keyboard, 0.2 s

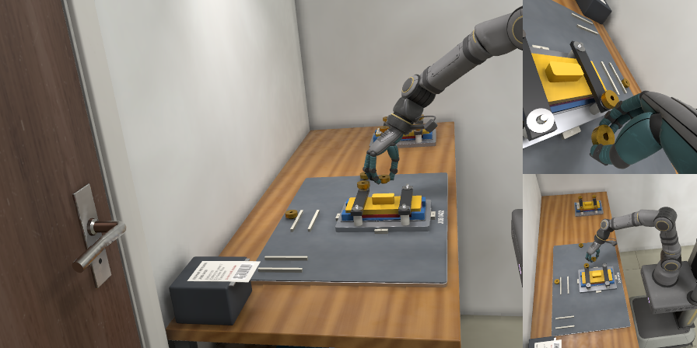R 224 508 1398, 0 100 1, -98 0 -19, 22, tips 13 22 104, 20 56 105, 6 57 105. Base. Camera 1338, -4 31 95, 99 14 0

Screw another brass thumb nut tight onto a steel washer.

> d6 r5 s9 q17 x15 thumb 0 2 -1
